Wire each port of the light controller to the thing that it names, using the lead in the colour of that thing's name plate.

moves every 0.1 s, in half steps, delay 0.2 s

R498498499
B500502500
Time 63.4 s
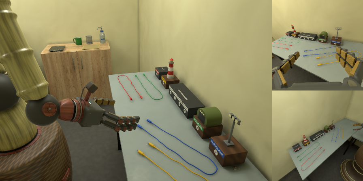C527 R492596396570542558561507421132e400476384

B500509500
B499517500
R498496506 B498525500
B498533500
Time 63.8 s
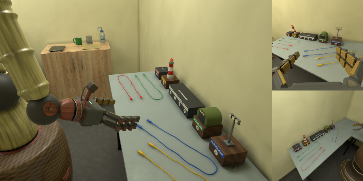C527 R492597398570542558561508421132e401476386

B498541500
B498547500
B497552500
B497556500
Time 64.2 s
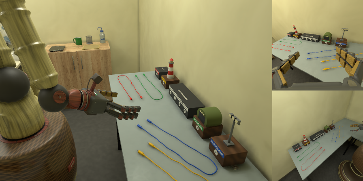C527 R493596414570542558561508421132e401476400

B497559500
B496560501
B496561501
B497560500
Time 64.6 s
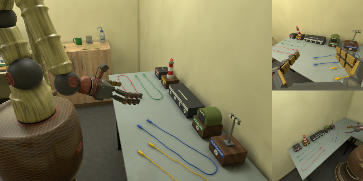C527 R495596439570542558561508421132e403476424

B497558500
B497555500
B497551500
B498546500
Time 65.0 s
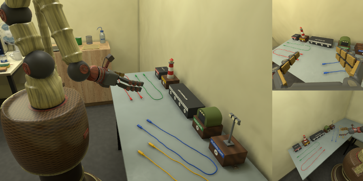C527 R497596466570542558561507421132e405476450

B498539500
B498532500
B498524500
B499515500
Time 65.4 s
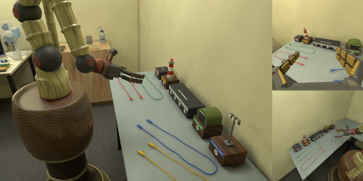C527 R498596485570542558561507421132e407476470

B500507500
hold
hold
hold
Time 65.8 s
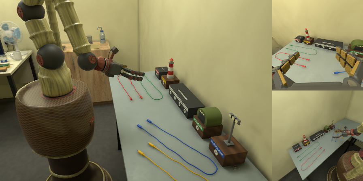C527 R499596490570542558561507421132e407476478

hold
hold
hold
hold
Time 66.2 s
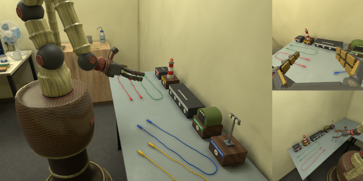C527 R499596490570542558561507421132e407476478

R501500502496496499460
R504504507489492495460
R508510515481484492460
R512514522474476488500
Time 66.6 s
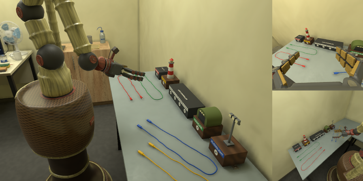C527 R499597491569543558562505422132e408476478

R518516529467470484500
R520516531462466482460
R520510536462464480460
R520508537463464478460
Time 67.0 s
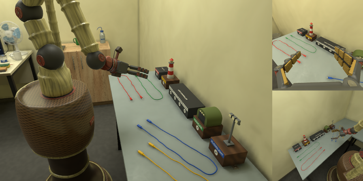C527 R503601496562549561576482437121e410477478

R518506537463464478460
R517502539465462479460
R517498541467460477460
R517496541467460477464
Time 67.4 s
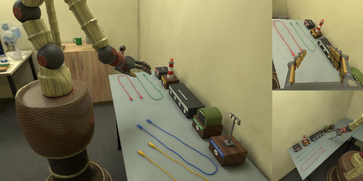C527 R508603505553558562584456470085e412478480

R517494541467462477500
R516492543470460476500
R516490545470458476500
R516490545470458474500
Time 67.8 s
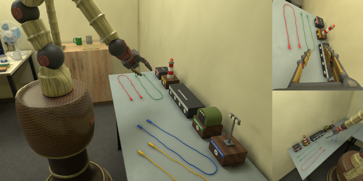C527 R512603514544565562579439509048e413478482

R513490546472458475500
R511490547474458475500
R512488550474458475500
R512488550474458475500
